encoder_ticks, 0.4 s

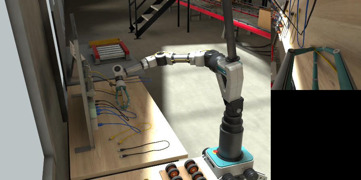R joints 94 46 -98 52 -36 76 -96, 729 -206 10, 3 75 -67, -2 -67 -75, 8, tips 0 -14 200, 8 1 199, -8 1 199. Torso joints 211. Base. Camera 1006 1560 986, -18 -88 -43, -97 23 -7
3114,2577,930,2634,1639,2907,960,8,0,-14,200,8,1,199,-8,1,199,211,0,0,2048

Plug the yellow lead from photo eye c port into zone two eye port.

3148,2607,915,2689,1642,2876,1012,0,0,-7,198,3,1,197,-2,1,197,212,0,0,2048
